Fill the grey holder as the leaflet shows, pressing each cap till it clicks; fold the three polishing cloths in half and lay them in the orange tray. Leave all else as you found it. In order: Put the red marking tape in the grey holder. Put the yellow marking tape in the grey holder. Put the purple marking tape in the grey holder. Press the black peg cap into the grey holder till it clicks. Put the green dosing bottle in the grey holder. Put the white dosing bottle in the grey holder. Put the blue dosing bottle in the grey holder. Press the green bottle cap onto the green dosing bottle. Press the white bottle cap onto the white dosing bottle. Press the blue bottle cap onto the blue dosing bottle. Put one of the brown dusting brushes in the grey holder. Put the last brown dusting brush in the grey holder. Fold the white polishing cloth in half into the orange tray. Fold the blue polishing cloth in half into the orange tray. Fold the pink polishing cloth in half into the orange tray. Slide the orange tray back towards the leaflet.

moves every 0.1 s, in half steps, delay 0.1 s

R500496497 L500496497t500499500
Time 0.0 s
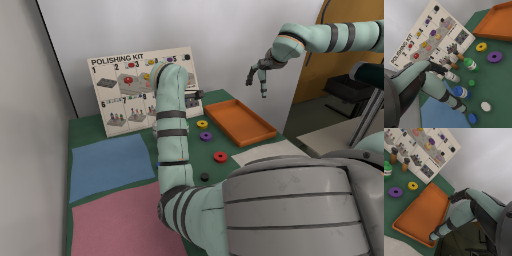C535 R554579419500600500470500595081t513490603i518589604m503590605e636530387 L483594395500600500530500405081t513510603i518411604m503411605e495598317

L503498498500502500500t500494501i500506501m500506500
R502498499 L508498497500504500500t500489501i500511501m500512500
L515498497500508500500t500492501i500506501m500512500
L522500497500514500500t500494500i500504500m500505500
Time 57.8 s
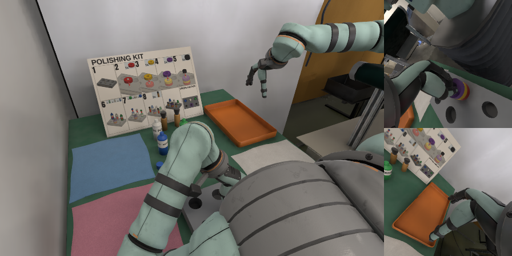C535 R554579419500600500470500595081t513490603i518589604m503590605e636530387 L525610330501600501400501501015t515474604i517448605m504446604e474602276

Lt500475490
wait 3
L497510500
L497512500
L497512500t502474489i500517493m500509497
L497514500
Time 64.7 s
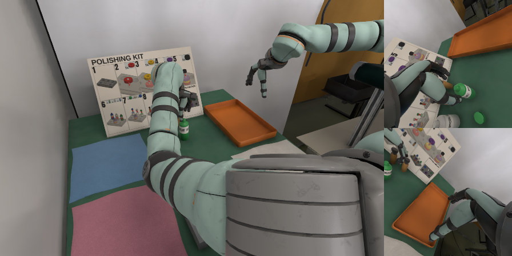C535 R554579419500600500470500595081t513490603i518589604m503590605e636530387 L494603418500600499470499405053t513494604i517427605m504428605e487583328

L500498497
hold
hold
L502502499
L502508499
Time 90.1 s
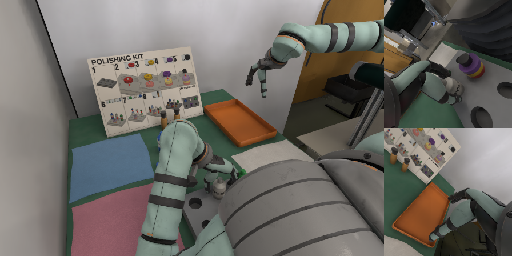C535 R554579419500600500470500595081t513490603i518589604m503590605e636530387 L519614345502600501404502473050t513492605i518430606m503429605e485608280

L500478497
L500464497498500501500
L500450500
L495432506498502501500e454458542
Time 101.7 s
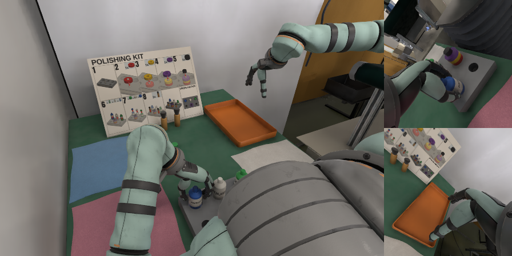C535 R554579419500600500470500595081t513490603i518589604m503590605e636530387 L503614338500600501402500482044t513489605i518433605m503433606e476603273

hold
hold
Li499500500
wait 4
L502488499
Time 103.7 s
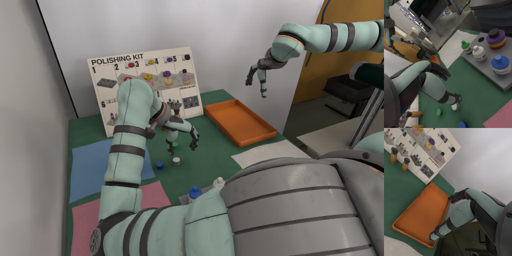C535 R554579419500600500470500595081t513490603i518589604m503590605e636530387 L492600373501600499410501457048t513491605i517430605m503430606e472592301

L480518593502482503500e545496571
L483520588502482503500e547492570
L484522582502482503500e545488564
L487524572502484503500
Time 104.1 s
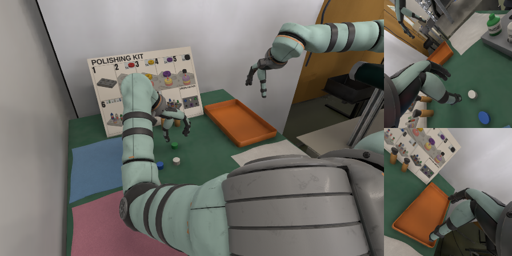C535 R554579419500600500470500595081t513490603i518589604m503590605e636530387 L487605393501600499416500445048t513491605i517430605m503430606e481589316

L490524563502486503500
L493528546502490503500
L496532532
L498532518503498500500
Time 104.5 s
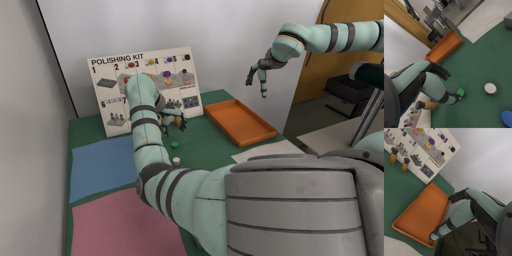C535 R554579419500600500470500595081t513490603i518589604m503590605e636530387 L485612403501600499420500440048t513491605i517430605m503430606e485586324

L500528510503498500500
L501520504
L501510502501498502500
L502504499
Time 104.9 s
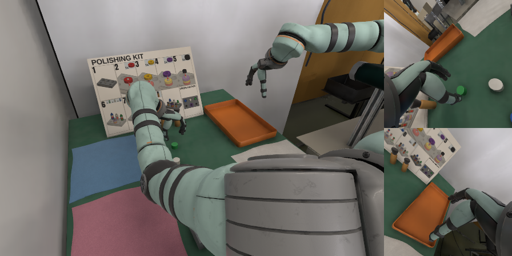C535 R554579419500600500470500595081t513490603i518589604m503590605e636530387 L485617404500600500421500439048t513491605i517430605m503430606e487586325

hold
hold
L502504499t500497500i500503500m500503500
L500512497t500495500i500505500m500505500
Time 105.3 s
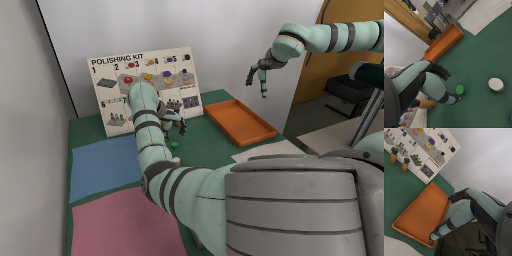C535 R554579419500600500470500595081t513490603i518589604m503590605e636530387 L485617404500600500421500439047t513491605i517431605m503431606e487587324

L500520497t500495500m500505500
L500528497i500502500m500501500
L500526497t500491499i500506499m500503499
L499522496t500499500i500501500m500501500
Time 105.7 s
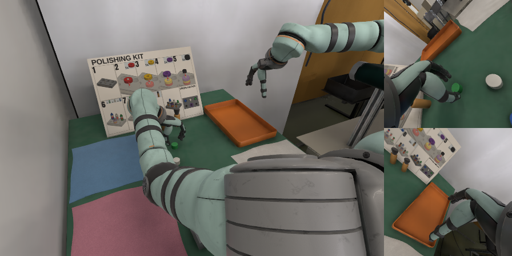C535 R554579419500600500470500595081t513490603i518589604m503590605e636530387 L485624404500600500421500439034t513483604i517437605m503436605e488588324

L501516494501500502500m500501500
L502512496
L502506499
L502502499
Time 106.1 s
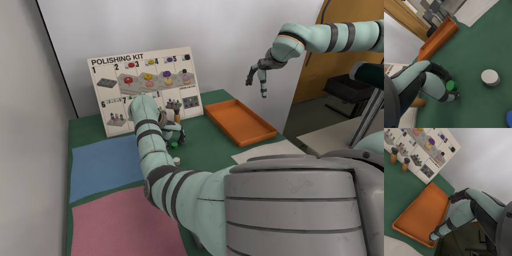C535 R554579419500600500470500595081t513490603i518589604m503590605e636530387 L485627404500600500421500439037t513485605i517436605m503436605e488589323

hold
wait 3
Lt500497500i500503500m500503500
Lt500495500i500505500m500505500
Lt500495500i500505500m500505500
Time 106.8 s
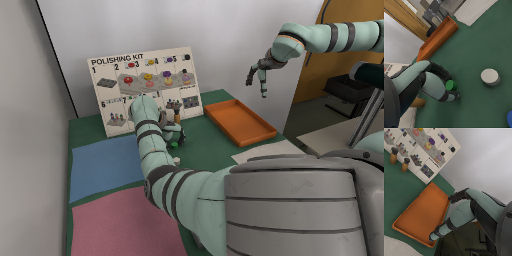C535 R554579419500600500470500595081t513490603i518589604m503590605e636530387 L485627404500600500421500439032t513483605i517438605m504438605e488589323

Lt500495500i500505500m500505500
Lt500496500i500505500m500505500
Lt500495500i500505500m500505500
Lt500495500i500505500m500505500
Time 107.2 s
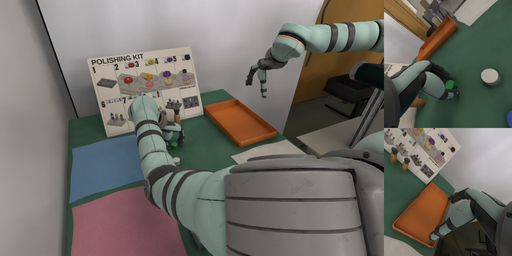C535 R554579419500600500470500595081t513490603i518589604m503590605e636530387 L485627404500600500421500439021t513478605i517444605m504444605e488589323

Lt500495500i500505500m500506500
Lt500499500i500501500m500501500
Lt500490497i500506498m500503498
Lt502480493i500511496m500506497
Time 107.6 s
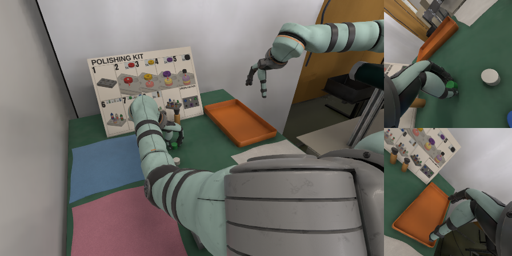C535 R554579419500600500470500595081t513490603i518589604m503590605e636530387 L485627404500600500421500439017t513476605i518447605m503446606e488589323

Lt502475490i500515494m500508496
Lm500509496
Lt502477491i499515494m501510496
Lt502484495i498511496m501508497
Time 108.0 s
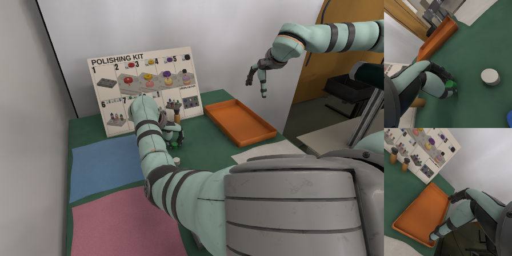C535 R554579419500600500470500595081t513490603i518589604m503590605e636530387 L485627404500600500421500439014t513474604i519448605m503446605e488589323

hold
Li498510497
hold
L502488496
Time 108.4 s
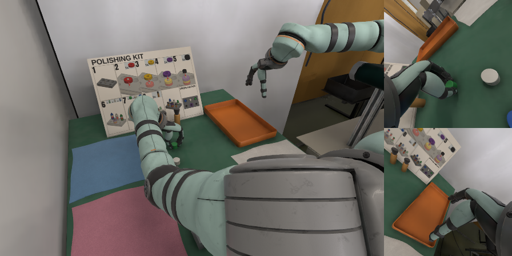C535 R554579419500600500470500595081t513490603i518589604m503590605e636530387 L485627404500600500421500439015t513475604i517448605m503446605e488589323

L504478495
L504464492
L504450492
L509432489t502482494i500511496e497492507
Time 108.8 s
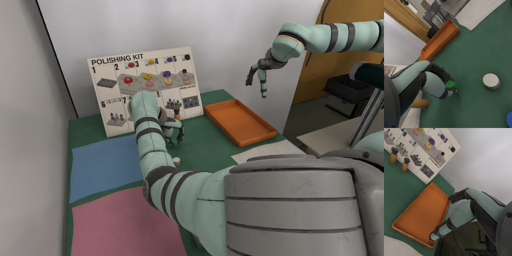C535 R554579419500600500470500595081t513490603i518589604m503590605e636530387 L485620403499600501421500439015t513475604i517448605m503446605e487588323

L517420483497502500500t502480493i500513495m500509497
L531424468497506500500t502478491i499514494m500510496
L547434455499510498500t502476491i499515494
L560450443499514498500
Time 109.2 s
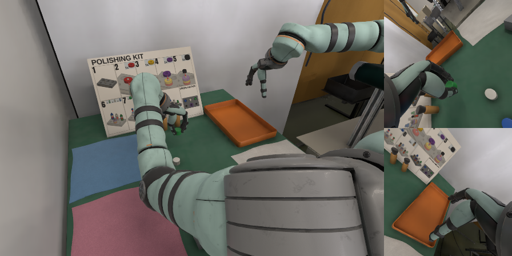C535 R554579419500600500470500595081t513490603i518589604m503590605e636530387 L494603395499600500417500444014t513474604i517449605m503447605e485589321

L568464437499516498500
L572470435499518498500
L572472435498518497500e489512478
L569476435496518498500e492510481
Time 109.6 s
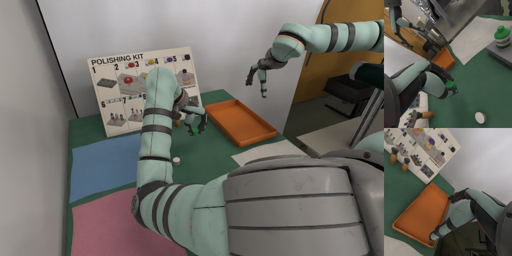C535 R554579419500600500470500595081t513490603i518589604m503590605e636530387 L507598383499600501412500453014t513474604i518449605m503447605e483593314

L569480435496518498500
L562486435499514498500
L556490436499510498500
L551494440498508497500e501512480
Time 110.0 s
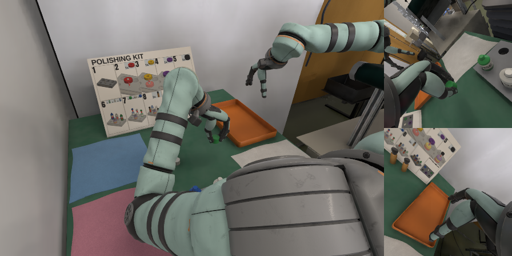C535 R554579419500600500470500595081t513490603i518589604m503590605e636530387 L522595368499600501407499463014t513474604i518449605m503447605e480595309

L545498446498508497500e506514484
L539502451499508498500e504512485
L535500456497506500500e502510486
L530500462497506500500
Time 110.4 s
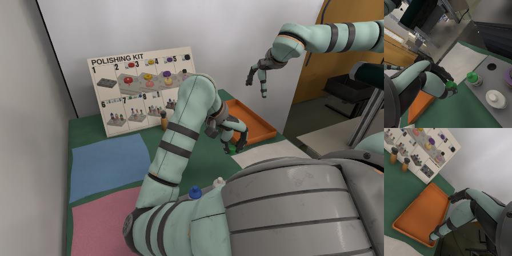C535 R554579419500600500470500595081t513490603i518589604m503590605e636530387 L529595358499600500406499467014t513474604i518449605m503447605e481598305

L524500468
L520500473499504498500
L515498480t503479492i499513495
L512498486t503481493i499511496m501509496
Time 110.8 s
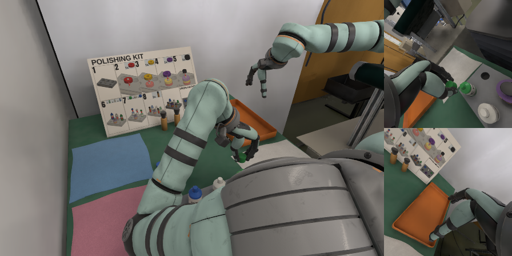C535 R554579419500600500470500595081t513490603i518589604m503590605e636530387 L534596353500600500405500470014t513474604i518449605m503447605e481598303

L509498491500502500500t502483495i499510497m501508497
hold
hold
Lt502483494
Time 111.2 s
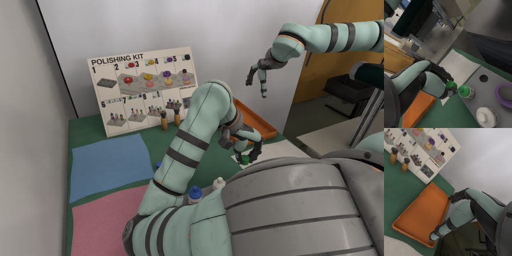C535 R554579419500600500470500595081t513490603i518589604m503590605e636530387 L535596352500600499404500470015t513475605i518449605m503447605e481599303

hold
L500498497
hold
L502500499
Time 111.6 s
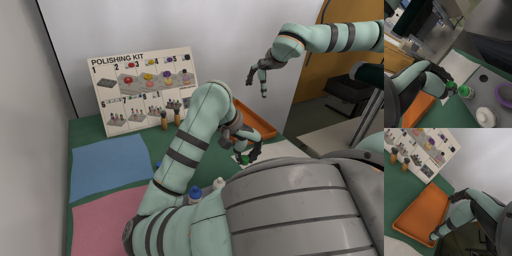C535 R554579419500600500470500595081t513490603i518589604m503590605e636530387 L535596352500600499404500470014t513475604i518448605m503447605e481599302

L502504499
L503508498
L503510498
L502512499e518518490
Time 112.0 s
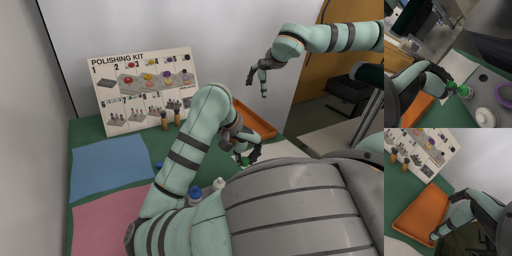C535 R554579419500600500470500595081t513490603i518589604m503590605e636530387 L535598352500600499404500471014t513475604i518448605m503447605e482600301

L502512499502498499500e519518489
L502512499e513514491
L502510499e510510493
L502508499501500502500
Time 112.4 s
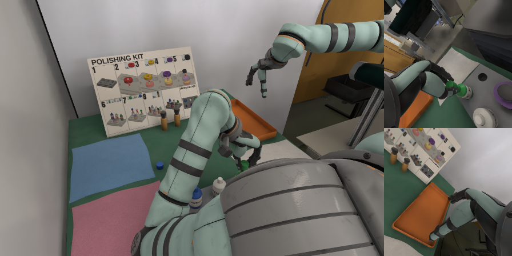C535 R554579419500600500470500595081t513490603i518589604m503590605e636530387 L535601352500600500405500470014t513475604i518448605m503447605e485603299

L500506497
L502504496
hold
L502500499
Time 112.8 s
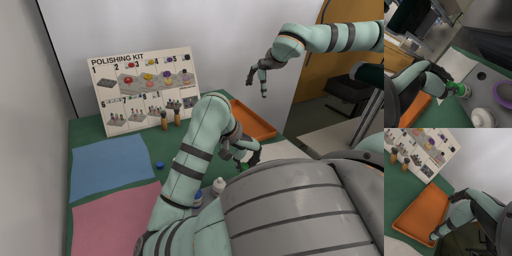C535 R554579419500600500470500595081t513490603i518589604m503590605e636530387 L535603352500600500405500470014t513475604i518448605m503447605e486604298

hold
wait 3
L500498500
L500500500
L502502499t501483494m501508497
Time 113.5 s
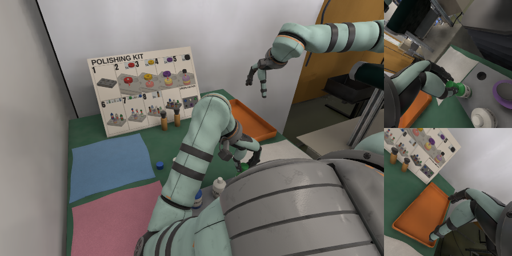C535 R554579419500600500470500595081t513490603i518589604m503590605e636530387 L535603352500600500405500470014t513475604i518448605m503447605e486605298

L500504497
L500504497
L502506499
L502506499
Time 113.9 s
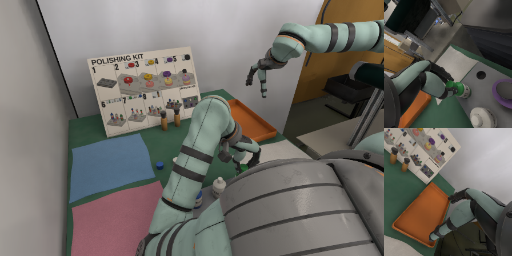C535 R554579419500600500470500595081t513490603i518589604m503590605e636530387 L535605352500600500405500470014t513475604i518448605m503447606e487605297

L500504497
L500504497
L502504499
L500506500t501482494i499511496
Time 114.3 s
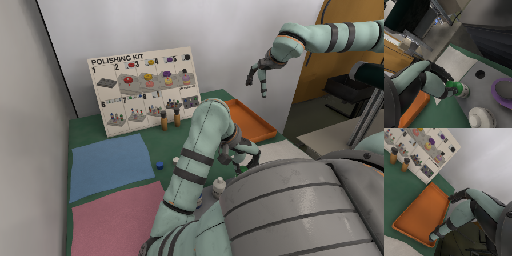C535 R554579419500600500470500595081t513490603i518589604m503590605e636530387 L535606352500600500405500470014t513475604i518449605m503447605e488606296

L500508500t501480493i499512495m501509496
L500510500t502477491i499514494
Lt502476491m501509496
L499508498
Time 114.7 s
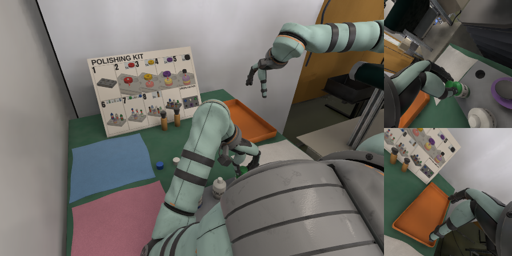C535 R554579419500600500470500595081t513490603i518589604m503590605e636530387 L535607352500600501405500470014t513475604i518450605m504448605e489607295

hold
hold
hold
L500510500
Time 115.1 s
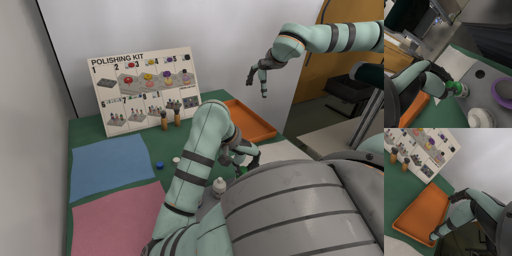C535 R554579419500600500470500595081t513490603i518589604m503590605e636530387 L535607352500600501405500470014t513475604i518450604m504448604e489607295

Le515510494
L499512498
hold
hold
